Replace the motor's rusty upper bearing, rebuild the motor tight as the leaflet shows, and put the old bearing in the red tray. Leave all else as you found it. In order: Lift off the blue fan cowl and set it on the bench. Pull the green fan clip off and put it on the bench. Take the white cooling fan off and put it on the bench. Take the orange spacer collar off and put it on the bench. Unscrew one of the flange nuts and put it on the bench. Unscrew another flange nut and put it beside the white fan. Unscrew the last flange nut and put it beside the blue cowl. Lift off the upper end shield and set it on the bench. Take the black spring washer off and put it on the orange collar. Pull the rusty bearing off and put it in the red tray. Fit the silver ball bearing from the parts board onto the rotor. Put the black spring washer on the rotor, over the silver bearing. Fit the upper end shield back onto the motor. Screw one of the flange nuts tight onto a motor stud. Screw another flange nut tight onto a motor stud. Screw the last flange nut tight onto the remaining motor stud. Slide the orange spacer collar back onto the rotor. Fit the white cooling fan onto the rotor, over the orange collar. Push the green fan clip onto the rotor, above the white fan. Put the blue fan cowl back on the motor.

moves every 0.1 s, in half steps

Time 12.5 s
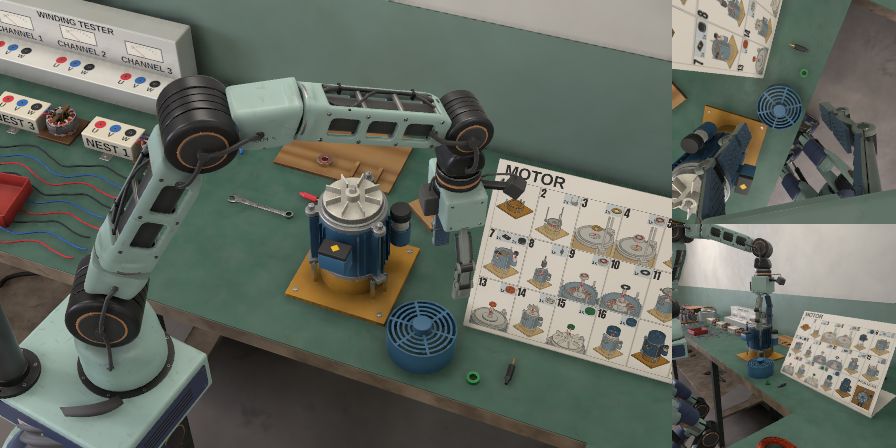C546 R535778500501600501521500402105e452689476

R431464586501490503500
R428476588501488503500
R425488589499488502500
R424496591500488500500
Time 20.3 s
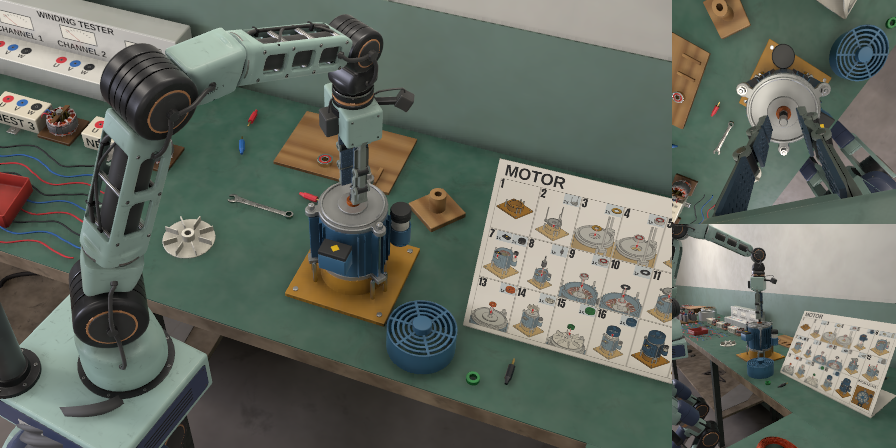C546 R500781542500600500539501408038e439685485

R499532502
R500516500
R500504500500500500474
hold
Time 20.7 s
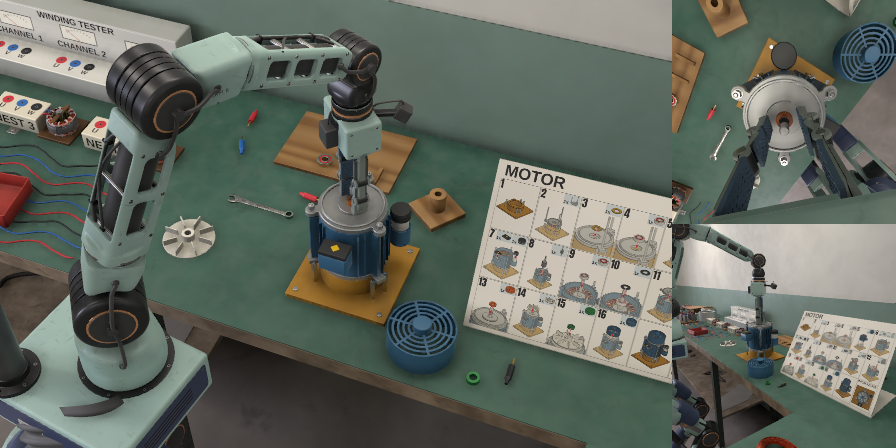C546 R500786542500600500539500408038e440685485

hold
hold
hold
hold
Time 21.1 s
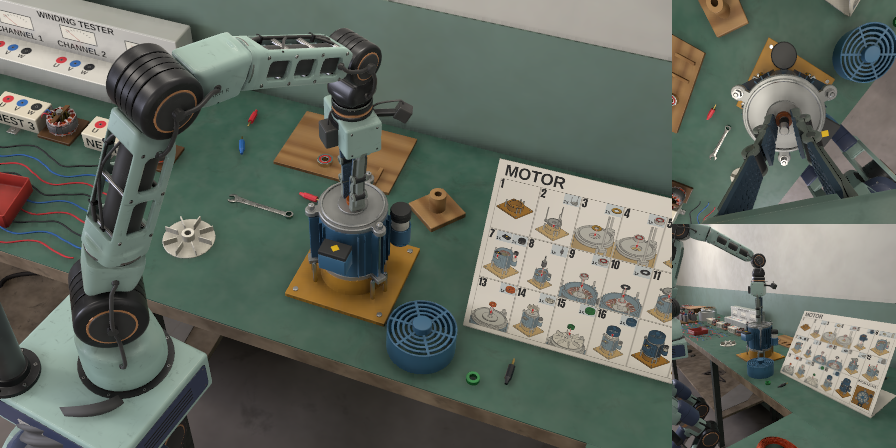C546 R500786542500600500539500408022e440685485

hold
hold
hold
hold
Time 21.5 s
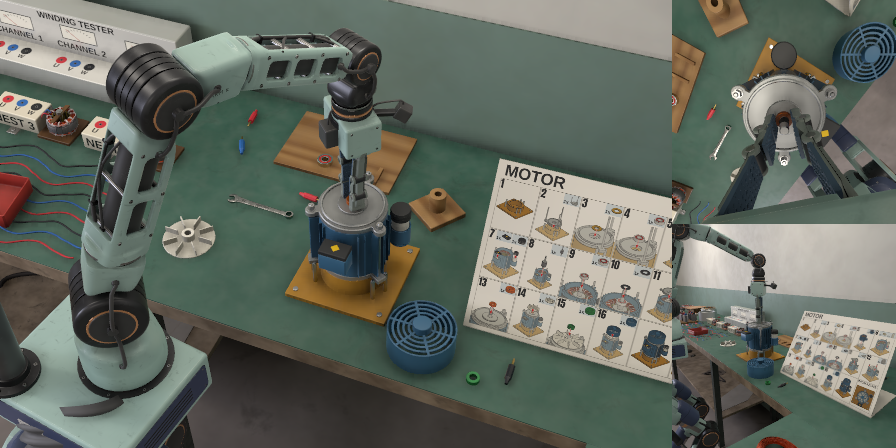C546 R500786542500600500539500408021e440685485

R500482500
R500462500
R499446502
R498442508
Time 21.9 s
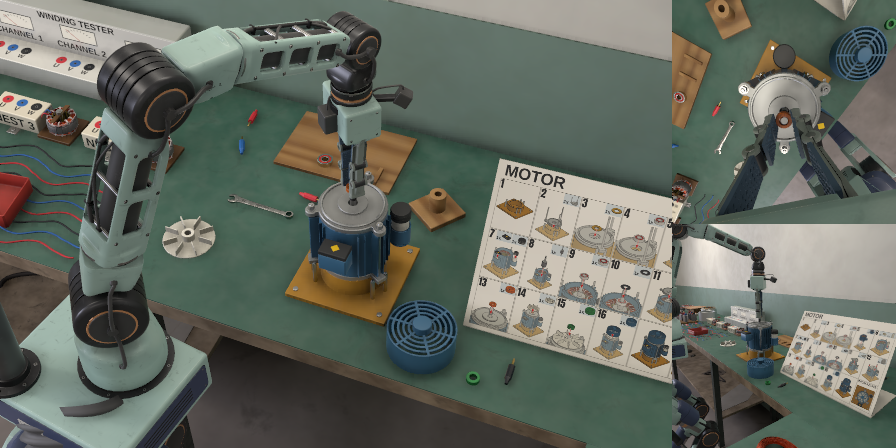C546 R500777543500600500539500408021e438684484

R494458537
R491482568
R489508594
R484528607
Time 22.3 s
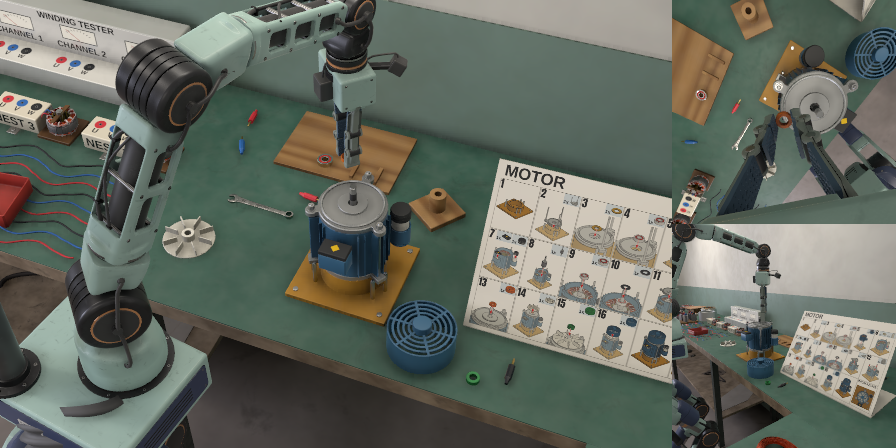C546 R497774559500600500539500408021e442687490

R484550602
R487568593
R488586578
R491598563
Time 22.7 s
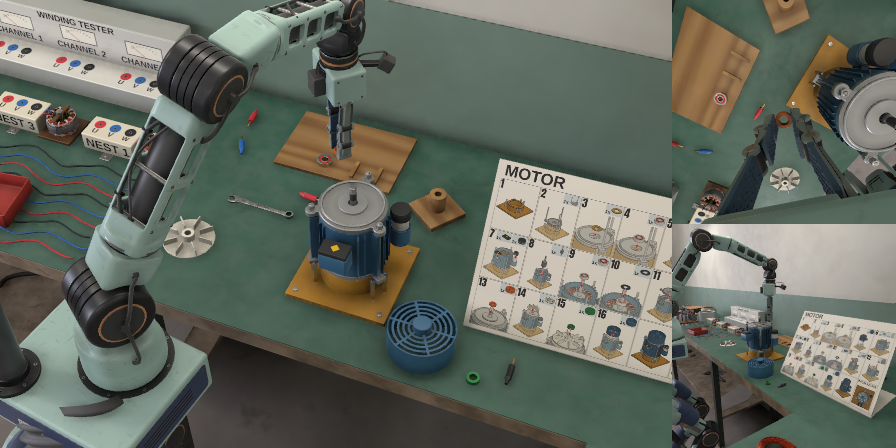C546 R494790578499600499539500408021e452695503

R493604546e536538539
R496612534
R497616523
R499614515
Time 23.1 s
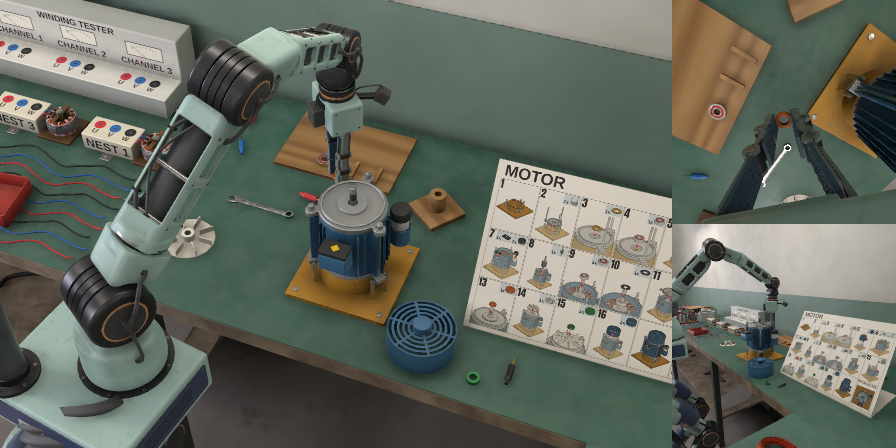C546 R493815585499600500539500408021e459704513

R498604508
R501586503
R500558500
R500534500501500498516
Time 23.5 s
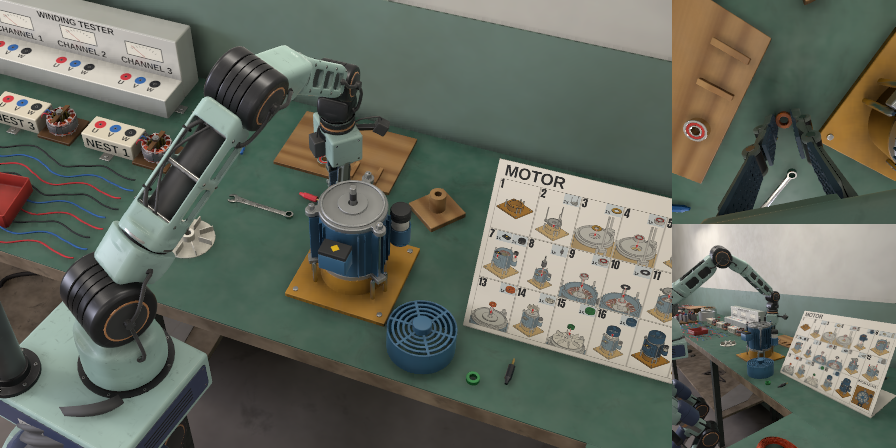C546 R493831585500600500539500408021e464711519

R500514500
hold
hold
hold
hold
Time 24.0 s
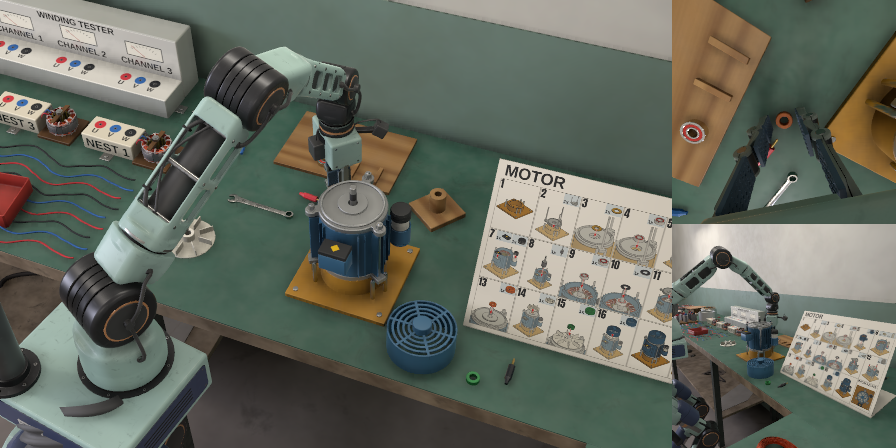C546 R493832586500600501539500408037e464712519

R501482498
R501458498
R501422498500502500500e487470473
R503396495500506500500
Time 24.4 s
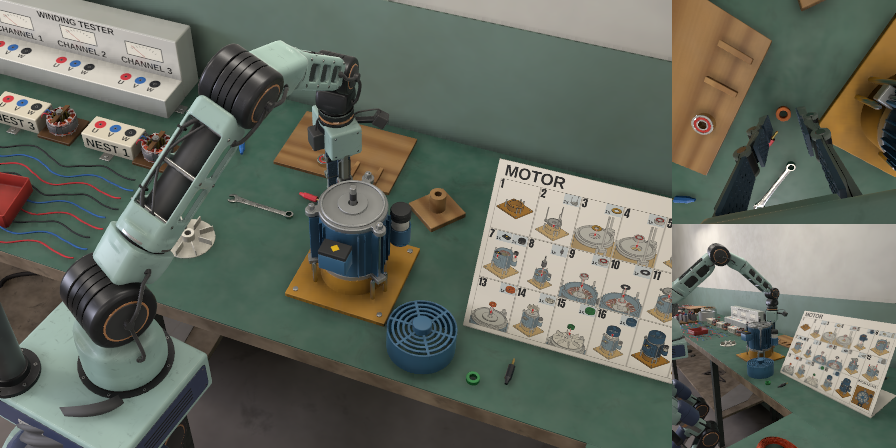C546 R493823585500600501539500408037e462708516

R507384488500516500500
R508384481499526502480
R515384472499540502500
R520390458499556502500
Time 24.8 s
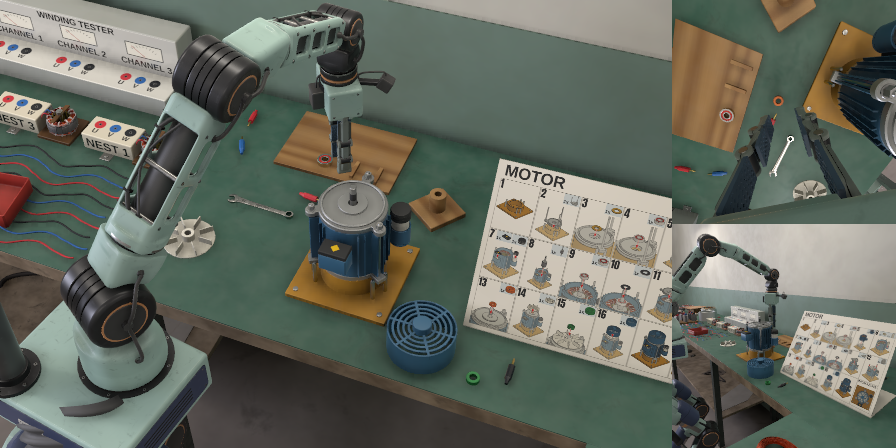C546 R495797581500600501520501402030e454698508

R527408446499578502500
R533428434500594500500
R536454428500600500500
R536476428500600500500e486484472
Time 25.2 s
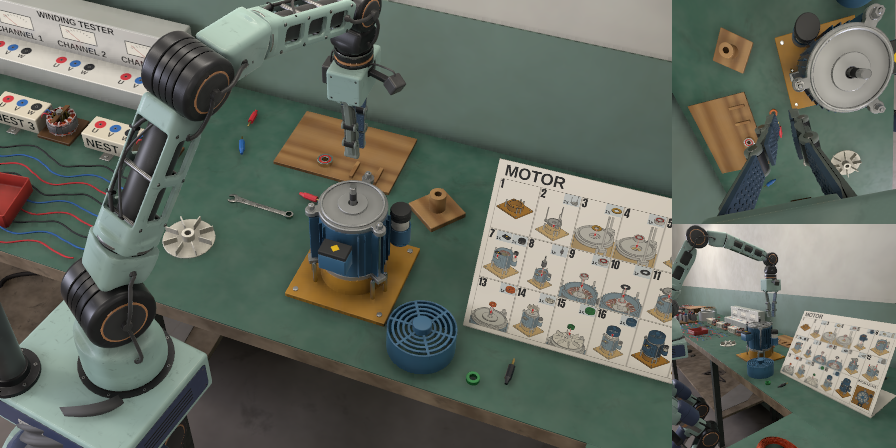C546 R502781567500600501455501411018e447691501

R527504444499578502500e497492480
R519524465497552501500
R509530482498528499500
R503526495
